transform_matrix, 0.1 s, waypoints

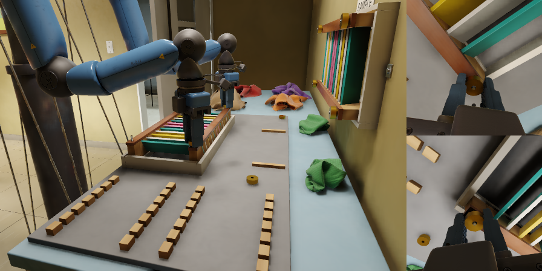R 457 -124 98, 0 0 -100, -74 67 0, 27. L 457 294 99, 0 0 -100, -71 70 0, 25. Base. Camera 667 -728 328, -28 90 -32, 96 28 -3
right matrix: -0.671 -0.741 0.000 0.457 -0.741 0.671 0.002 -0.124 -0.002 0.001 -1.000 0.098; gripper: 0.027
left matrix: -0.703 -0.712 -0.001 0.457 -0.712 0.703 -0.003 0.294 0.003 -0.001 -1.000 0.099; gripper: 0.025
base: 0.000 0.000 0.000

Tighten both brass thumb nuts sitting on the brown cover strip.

right matrix: -0.905 -0.424 0.001 0.456 -0.424 0.905 0.002 -0.123 -0.002 0.001 -1.000 0.099; gripper: 0.036
left matrix: -0.918 -0.397 -0.002 0.457 -0.397 0.918 -0.002 0.295 0.003 -0.001 -1.000 0.100; gripper: 0.036
